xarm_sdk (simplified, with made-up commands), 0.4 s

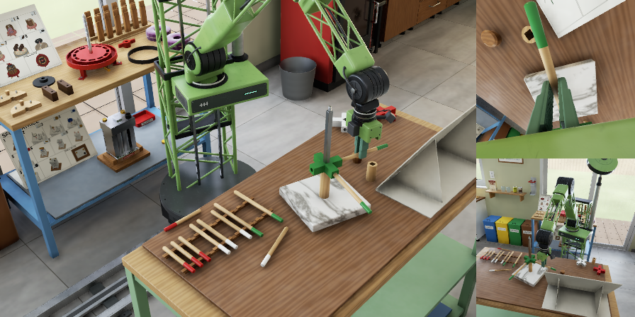R 925 155 964, 0 0 -100, 100 2 0, 11. Base. Camera 2072 -718 1972, -75 31 -58, 41 91 -4
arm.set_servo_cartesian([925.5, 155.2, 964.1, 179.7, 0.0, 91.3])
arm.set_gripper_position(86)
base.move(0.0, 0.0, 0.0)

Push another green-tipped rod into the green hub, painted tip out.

arm.set_servo_cartesian([925.6, 154.0, 964.0, 179.7, 0.1, 91.3])
arm.set_gripper_position(169)
base.move(0.1, -0.1, 0.0)
